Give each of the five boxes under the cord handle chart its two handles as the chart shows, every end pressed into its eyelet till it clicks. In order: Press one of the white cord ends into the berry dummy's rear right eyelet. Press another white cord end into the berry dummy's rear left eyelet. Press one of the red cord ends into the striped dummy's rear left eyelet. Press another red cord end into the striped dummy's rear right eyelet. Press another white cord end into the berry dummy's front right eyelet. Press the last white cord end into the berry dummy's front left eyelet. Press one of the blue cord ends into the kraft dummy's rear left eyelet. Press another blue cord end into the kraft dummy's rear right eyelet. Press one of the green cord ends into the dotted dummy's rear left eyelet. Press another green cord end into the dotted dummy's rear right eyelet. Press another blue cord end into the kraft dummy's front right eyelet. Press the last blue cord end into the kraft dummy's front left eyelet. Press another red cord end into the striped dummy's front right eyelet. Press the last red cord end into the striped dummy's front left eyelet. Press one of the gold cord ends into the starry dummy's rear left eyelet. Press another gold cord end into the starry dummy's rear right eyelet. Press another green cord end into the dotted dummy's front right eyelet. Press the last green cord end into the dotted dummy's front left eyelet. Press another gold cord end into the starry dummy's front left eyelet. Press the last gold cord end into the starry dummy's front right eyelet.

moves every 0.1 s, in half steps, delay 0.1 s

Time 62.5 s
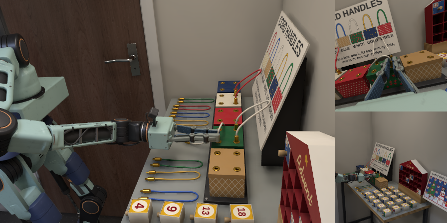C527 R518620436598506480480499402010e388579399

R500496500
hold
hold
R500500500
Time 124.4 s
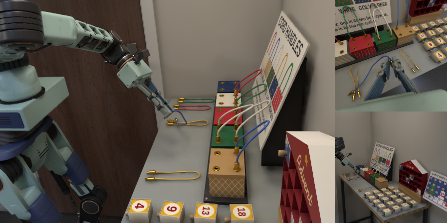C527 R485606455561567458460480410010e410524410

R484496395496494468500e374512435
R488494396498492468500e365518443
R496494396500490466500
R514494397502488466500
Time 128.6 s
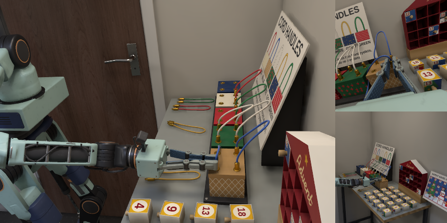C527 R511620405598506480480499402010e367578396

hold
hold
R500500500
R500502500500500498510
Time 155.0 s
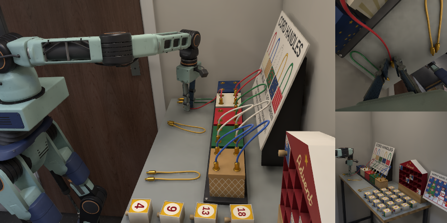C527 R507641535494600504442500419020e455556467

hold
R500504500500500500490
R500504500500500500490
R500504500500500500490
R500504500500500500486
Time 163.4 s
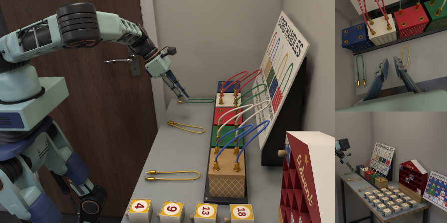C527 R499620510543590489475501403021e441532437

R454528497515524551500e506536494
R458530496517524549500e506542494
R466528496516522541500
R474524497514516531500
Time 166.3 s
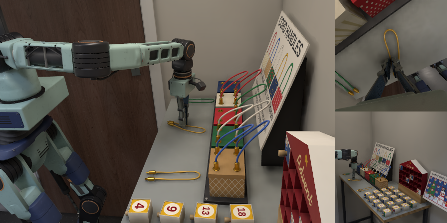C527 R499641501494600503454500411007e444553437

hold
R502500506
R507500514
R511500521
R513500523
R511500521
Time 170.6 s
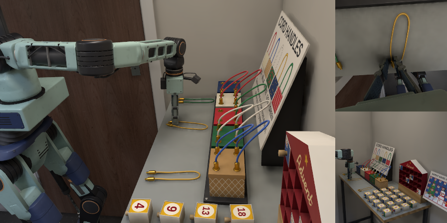C527 R491641509492600500500500400020e445553440

hold
hold
hold
hold
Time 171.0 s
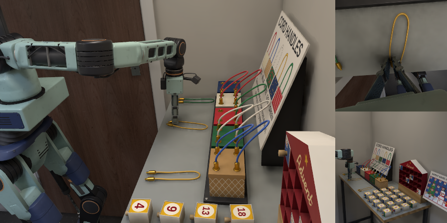C527 R491641509492600500499500400010e445553440

hold
hold
R502484504500500496500
R506462506501500490500e496480492
R508434506501500476500e485460477
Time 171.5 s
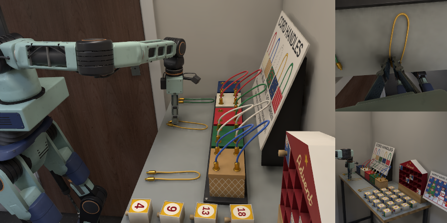C527 R492639509495600500499500400010e445551439

R510416507500500464500e478440473
R515404519500502458500e477430477
R522406531500502456500e483436491
R531418546499502454500e497448512
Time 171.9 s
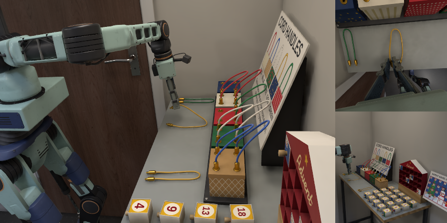C527 R495620512522598500499500400010e440537435

R540432564499502452500e512458537
R547452582499502452500e527474561
R551470589499502450500e536490576
R561484583499502450500e538506580
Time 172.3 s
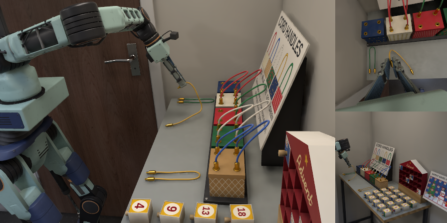C527 R504607527554584498497500400010e445531447

R572488576499500450500e536520580
R585494557499500452500
R596500537499502450500
R605504516499502450500
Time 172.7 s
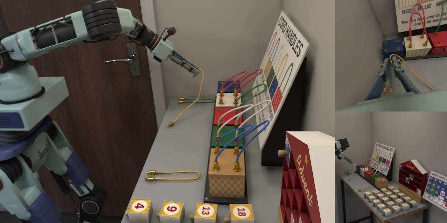C527 R520604542581559497496500400010e452536463

R608508502499500450500
R608512496499500452500
R602516494497502454500
R580528496498502460500
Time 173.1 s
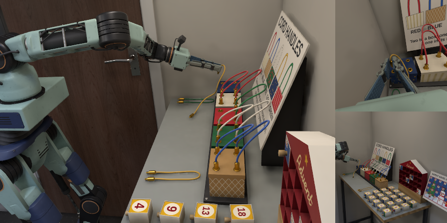C527 R543606543596526495495501400010e456549472

R552542495498500470500
R526540495499500482500
R510534493
R502524496
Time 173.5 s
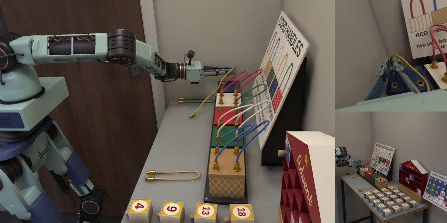C527 R553613543600507495495501400010e456560478

R500514496
R500508498
hold
R500502498
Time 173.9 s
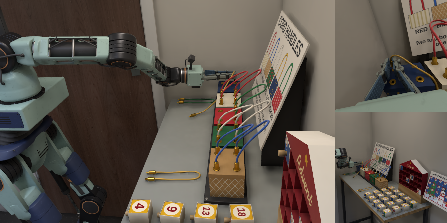C527 R553615543600507495495501400010e456561479

hold
hold
hold
hold
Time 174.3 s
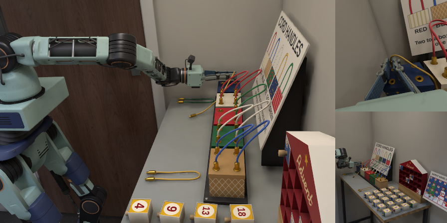C527 R553615542600508495495501400010e456561478

hold
R502502500
R502504500
R500510500
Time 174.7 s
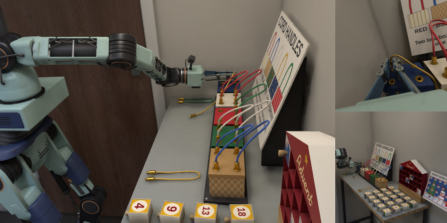C527 R553616542600508495495501400010e456561479

R500512500
R500514500
R500514498
R500514498
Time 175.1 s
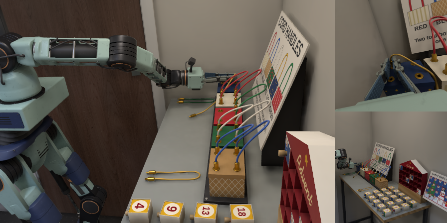C527 R553618542600507495495501400010e456563479

R500512500
R500512500
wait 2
R500516500
R500520500
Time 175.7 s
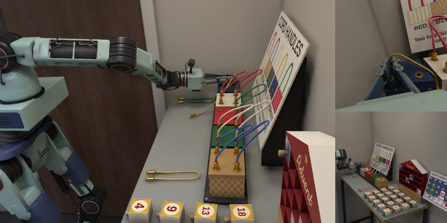C527 R553618542600506495495501400010e456564480

R500524500
R500526500
hold
hold
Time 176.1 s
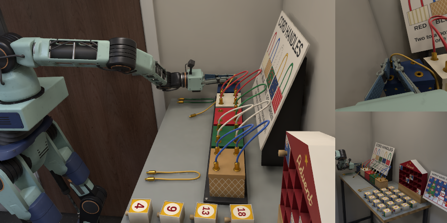C527 R553619543600505495495501400010e456565480

hold
R500516498
R500508500
R500502500
R500498498
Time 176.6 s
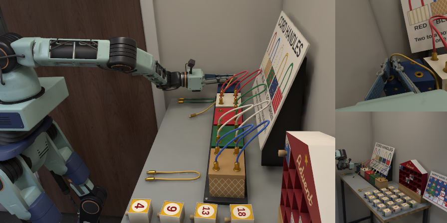C527 R553619543600507495495500400010e456564480

R500496498
hold
hold
R500500498
R500502498500500500510
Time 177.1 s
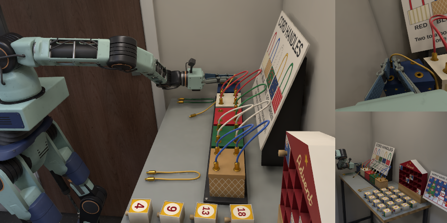C527 R553619543600508495495500400010e456563479

R500504498
hold
hold
hold
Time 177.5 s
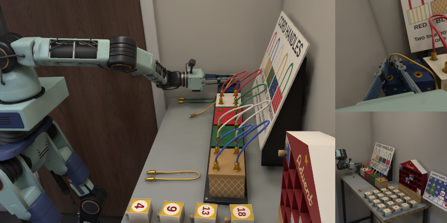C527 R553619542600508495495500400021e456564479

hold
R500500502
hold
R500500502
R500500502
hold
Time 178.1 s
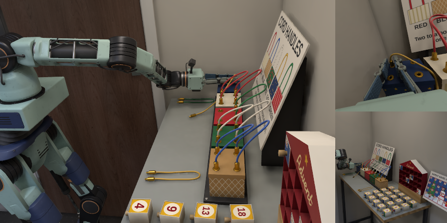C527 R554619543600508495495500400020e456564480

hold
hold
R482496501500500502500
R462492502498500508500
R450486501499498524500
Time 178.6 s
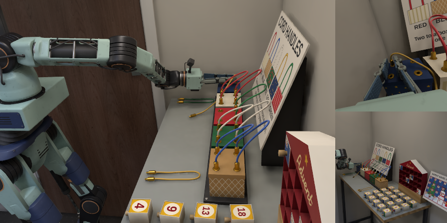C527 R549618543599510495495500400020e456562478

R444484501498496540500
R438480499495494550500
R434482498491494553500
R435488488489492555500
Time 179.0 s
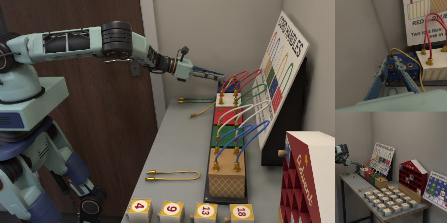C527 R537615543591542497499496400020e455546468

R439498475487490555500
R446504463487488555500e477440451
R454508456487484555500e477454453
R459512454489482553500e480468457
